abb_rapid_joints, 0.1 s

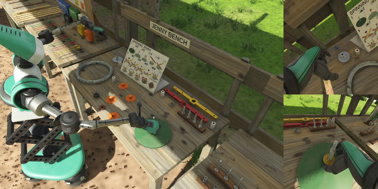R joints 86 60 -78 50 93 -41 25, 692 -516 55, 23 36 -90, 86 -52 1, 32, tips 16 15 125, 15 79 125, 6 44 63, -10 43 57, -22 41 51. L joints 105 66 -77 77 81 -68 23, 642 422 220, 6 -13 -99, -99 -16 -4, 47, tips 15 -4 125, 15 -89 126, 6 -44 74, -10 -40 66, -21 -39 59. Torso joints 185. Base. Camera 290 -1238 1081, 30 68 -67, 91 -40 0
T_ROB_R: MoveAbsJ [86.2,59.8,-77.6,50.4,93.5,-40.7,25.3], vmax, fine, tool0;
T_ROB_R: g_MoveTo 32.1;
T_ROB_R: Set_thumb [15.8,14.7,124.6];
T_ROB_R: Set_index [14.7,79.4,125.2];
T_ROB_R: Set_middle [6.2,44.2,63.4];
T_ROB_R: Set_ring [-10.0,42.5,56.7];
T_ROB_R: Set_little [-21.9,41.3,51.2];
T_ROB_L: MoveAbsJ [105.2,66.0,-76.6,77.2,80.5,-67.5,23.2], vmax, fine, tool0;
T_ROB_L: g_MoveTo 47.4;
T_ROB_L: Set_thumb [15.3,-3.8,124.8];
T_ROB_L: Set_index [15.5,-89.0,125.7];
T_ROB_L: Set_middle [6.2,-43.6,74.2];
T_ROB_L: Set_ring [-9.9,-39.9,66.4];
T_ROB_L: Set_little [-21.3,-39.1,59.3];
Set_torso [185.5];
Set_base [0.0,0.0,0.0];

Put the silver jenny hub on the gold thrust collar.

T_ROB_R: MoveAbsJ [89.7,61.3,-77.4,52.6,92.1,-44.5,26.5], vmax, fine, tool0;
T_ROB_R: g_MoveTo 41.7;
T_ROB_R: Set_thumb [15.0,7.5,124.5];
T_ROB_R: Set_index [14.7,84.7,125.1];
T_ROB_R: Set_middle [6.2,43.2,72.4];
T_ROB_R: Set_ring [-10.0,40.5,63.7];
T_ROB_R: Set_little [-20.9,39.3,57.2];
T_ROB_L: MoveAbsJ [103.2,59.9,-79.8,69.9,78.1,-60.8,31.5], vmax, fine, tool0;
T_ROB_L: g_MoveTo 41.1;
T_ROB_L: Set_thumb [15.3,-10.9,124.8];
T_ROB_L: Set_index [15.5,-82.0,125.7];
T_ROB_L: Set_middle [6.2,-43.6,73.4];
T_ROB_L: Set_ring [-9.9,-40.0,66.4];
T_ROB_L: Set_little [-20.3,-39.1,59.5];
